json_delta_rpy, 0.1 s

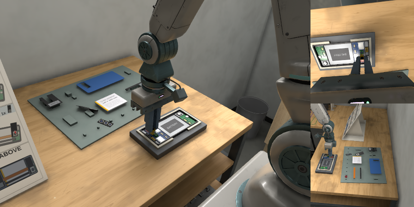R 412 5 46, 0 -1 -100, 0 100 -1, 10. Camera 33 378 479, 59 -58 -56, -67 -74 7

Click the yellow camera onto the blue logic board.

{"arm": {"position": {"x": 0.0, "y": 0.1, "z": -1.6}, "grip": 0.06}}
